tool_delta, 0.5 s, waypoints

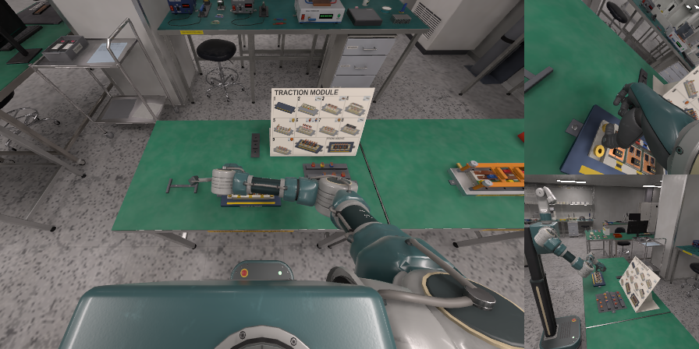R -135 660 346, -1 100 -1, -1 1 100, 24, tips 14 20 106, 16 75 108, 6 44 74, -10 41 66, -22 39 60. Base. Head 0 60. Camera 690, 0 87 50, 100 0 0

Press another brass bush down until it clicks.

R497502485498499501503t504497502i500500500m500500499r500500500l500500500 B501500500
